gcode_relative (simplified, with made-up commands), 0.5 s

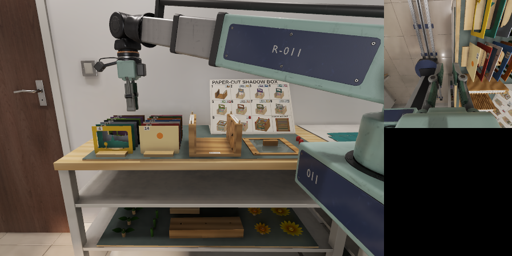R 551 -385 1012, 0 0 -100, -3 -100 0, 21. Base. Camera 371 268 1108, -1 -97 -25, -100 1 -1

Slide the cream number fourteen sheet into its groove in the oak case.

G91 G1 X-65.6 Y-76.3 Z-35.7
